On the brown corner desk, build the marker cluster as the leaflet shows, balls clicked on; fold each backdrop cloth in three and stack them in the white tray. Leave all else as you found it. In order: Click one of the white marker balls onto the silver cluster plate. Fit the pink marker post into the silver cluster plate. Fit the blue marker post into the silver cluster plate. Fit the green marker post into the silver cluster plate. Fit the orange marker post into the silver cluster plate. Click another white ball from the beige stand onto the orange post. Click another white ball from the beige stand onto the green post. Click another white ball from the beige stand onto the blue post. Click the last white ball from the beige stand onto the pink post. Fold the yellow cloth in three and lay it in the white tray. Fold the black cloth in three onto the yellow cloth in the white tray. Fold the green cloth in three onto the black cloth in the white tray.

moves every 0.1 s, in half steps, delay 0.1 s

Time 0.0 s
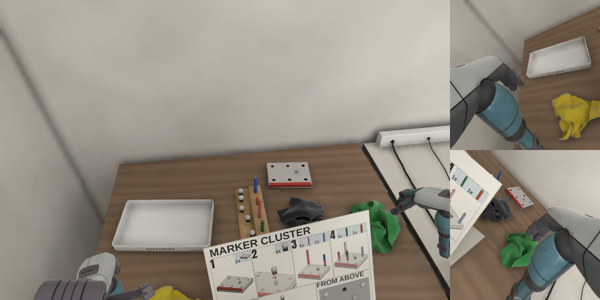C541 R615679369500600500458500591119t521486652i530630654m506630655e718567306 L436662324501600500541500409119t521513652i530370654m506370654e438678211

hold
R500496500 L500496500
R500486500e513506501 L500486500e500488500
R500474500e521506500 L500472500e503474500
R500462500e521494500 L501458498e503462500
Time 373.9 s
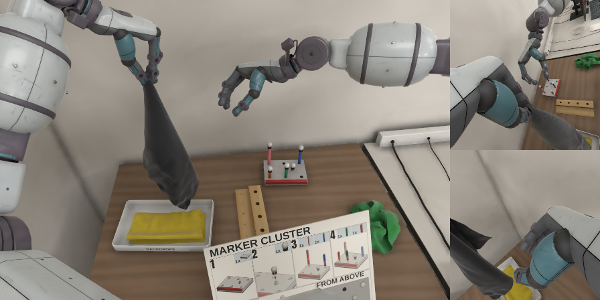C541 R498621437439564454441501581036t522530653i530586655m506587655e651582392 L455584414505600504420506441000t519454654i527437655m506442653e405597312

R483512513494498510500t500501500m500499500 L503504483507528511500
R484512511494496510500 L503504483507528511500
R484514511494496510500 L504504486507526509500
R487510511495498509500 L504504489505522508500
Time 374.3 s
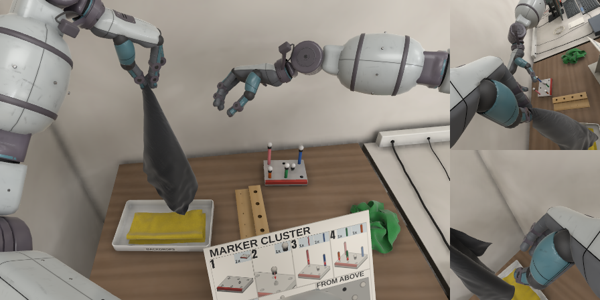C541 R494624439436558450439500579035t522530653i530586655m506586655e647592393 L455585410498600510409503458000t519454654i527438655m506442653e405598312

R490508508496498507500 L502502492503516506500
R495504504
L501500498500504500500
hold
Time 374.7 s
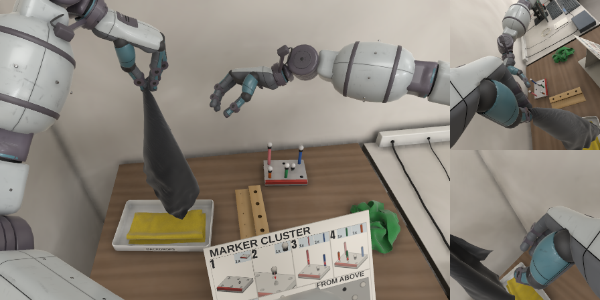C541 R492625441434553447437500578035t522530653i530586655m506586655e645598394 L456586409495599513405500469000t519454654i527438655m506442653e405598313

L500500500500500500500
L500500500
hold
hold
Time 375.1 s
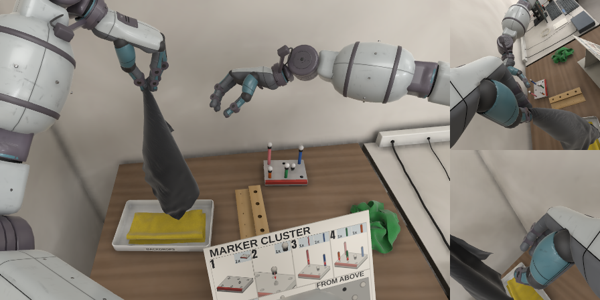C541 R492625441434553447437500578035t522530653i530586655m506586655e645598393 L456586409496599513405500470000t519454654i527438655m506442653e405598313

hold
hold
hold
hold
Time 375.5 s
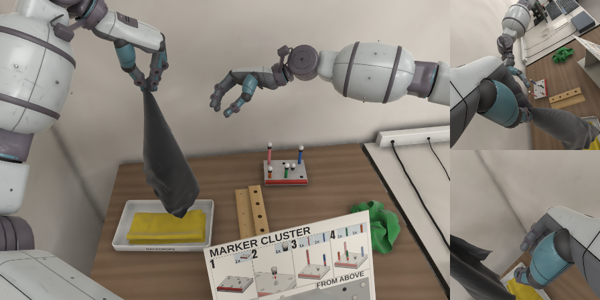C541 R492625441434553447437500578035t522530653i530586655m506586655e645598393 L456586409496599513405500470000t519454654i527438655m506442653e405598313

hold
hold
hold
hold
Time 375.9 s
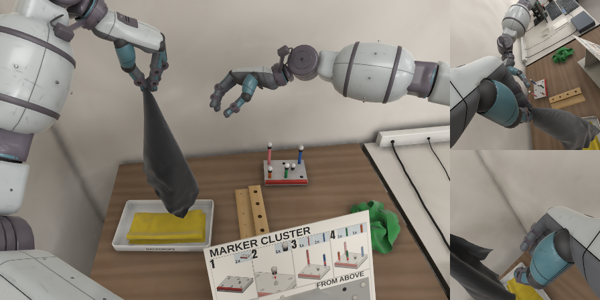C541 R492625441434553447437500578035t522530653i530586655m506586655e645598393 L456586409496599513405500470000t519454654i527438655m506442653e405598313

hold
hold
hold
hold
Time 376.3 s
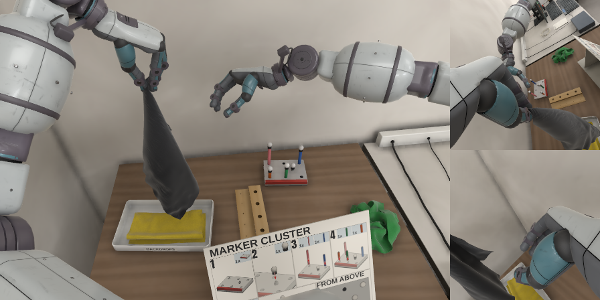C541 R492625441434553447437500578035t522530653i530586655m506586655e645598393 L456586409496599513405500470000t519454654i527438655m506442653e405598313

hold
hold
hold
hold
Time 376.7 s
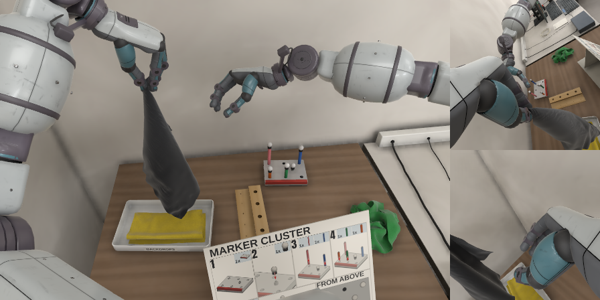C541 R492625441434553447437500578035t522530653i530586655m506586655e645598393 L456586409496599513405500470000t519454654i527438655m506442653e405598313

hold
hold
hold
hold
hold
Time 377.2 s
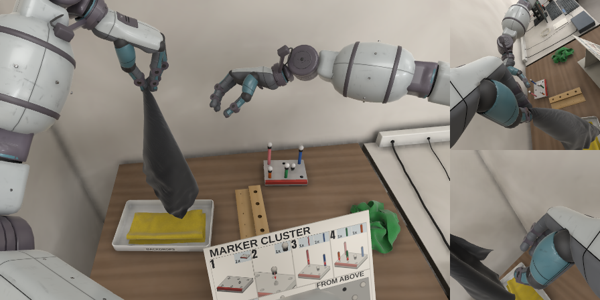C541 R492625441434553447437500578035t522530653i530586655m506586655e645598393 L456586409496599513405500470000t519454654i527438655m506442653e405598313

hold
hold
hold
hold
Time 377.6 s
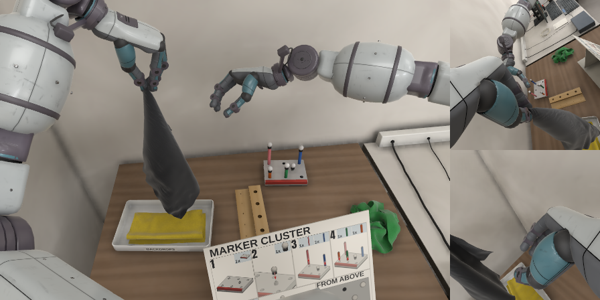C541 R492625441434553447437500578035t522530653i530586655m506586655e645598393 L456586409496599513405500470000t519454654i527438655m506442653e405598313

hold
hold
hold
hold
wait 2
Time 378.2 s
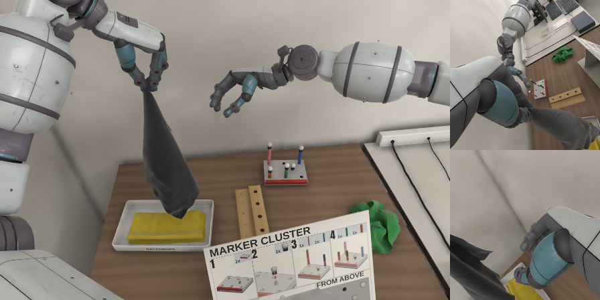C541 R492625441434553447437500578035t522530653i530586655m506586655e645598393 L456586409496599513405500470000t519454654i527438655m506442653e405598313

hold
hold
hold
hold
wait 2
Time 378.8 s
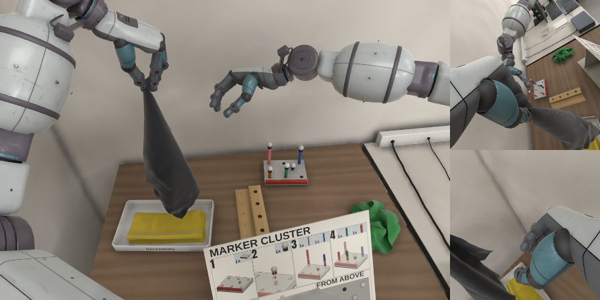C541 R492625441434553447437500578035t522530653i530586655m506586655e645598393 L456586409496599513405500470000t519454654i527438655m506442653e405598313

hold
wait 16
R487498499500498504500
R472496497499496509500i500499500m500499500
R454496496499494513500e460534504
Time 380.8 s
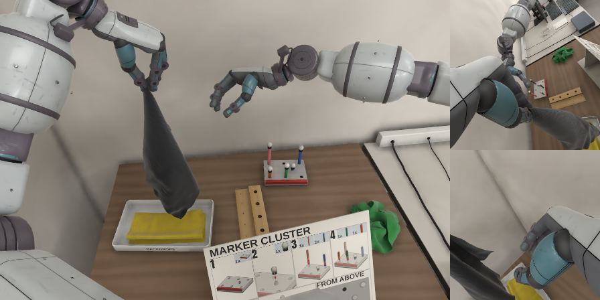C541 R492625441434552447437499578035t522530653i530586655m506586655e644599394 L456586409496599513405500470000t519454654i527438655m506442653e405598313

R442494496502492517500t500501500e449542505
R435492492501490519500
R438496491501490519500i500499500m500499500
R441498486501492519500
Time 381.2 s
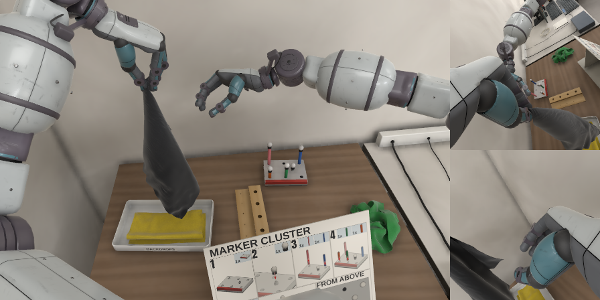C541 R481623439432545443433492574033t522531653i530585655m506585655e634608394 L456586409496599513405500469000t519454654i527438655m506442653e405598313

R444504481501492519500t499501500
R446512473500492516500t500503500i500498500m500499500
R451516469499494513500t500501500i500499500e457544491
R461514472499496509500
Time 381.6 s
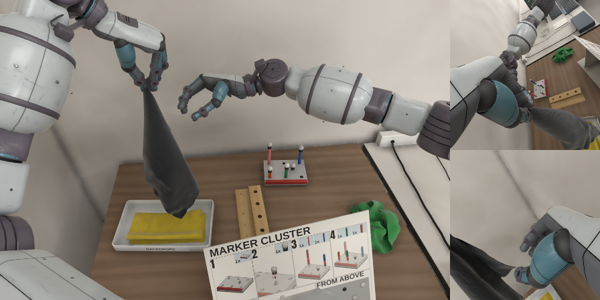C541 R470623437430538439430484570032t522532653i529584655m506584655e622620393 L456586409496599513405500470000t519454654i527438655m506442653e405598313

R474512478500496507500i500501500
R487506487
hold
hold
